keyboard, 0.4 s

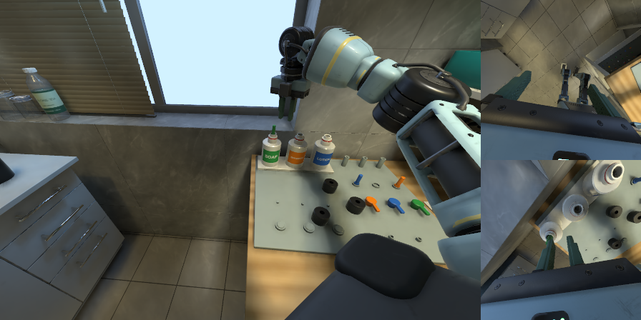R 157 224 560, 3 100 2, 80 -1 -60, 24. L -321 106 -25, 0 100 0, 84 0 54, 110. Base. Head -33 36. Camera 456, 0 59 80, 100 0 0

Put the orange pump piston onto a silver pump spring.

R> d81 f18 s24 i4 e6 l3
